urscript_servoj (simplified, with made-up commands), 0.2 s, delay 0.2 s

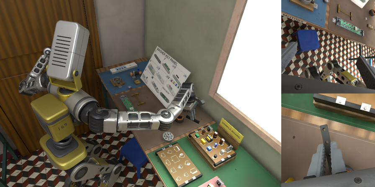R joints 81 44 -78 59 -119 96 94, 561 -437 64, 1 -34 -94, -99 -14 4, 11. L joints -32 51 73 137 -63 93 10, 264 315 210, 48 -59 -65, -40 -81 43, 110. Torso joints 335. Base. Camera -252 -754 932, 56 52 -64, 68 -73 0
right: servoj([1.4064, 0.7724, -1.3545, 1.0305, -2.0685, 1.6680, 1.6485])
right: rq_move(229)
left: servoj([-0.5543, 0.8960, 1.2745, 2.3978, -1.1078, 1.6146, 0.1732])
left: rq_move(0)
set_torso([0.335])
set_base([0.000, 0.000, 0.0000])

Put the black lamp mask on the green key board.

right: servoj([1.4399, 0.8220, -1.3141, 1.3029, -1.9238, 1.7743, 1.4004])
right: rq_move(255)
set_base([0.000, 0.000, 0.0001])
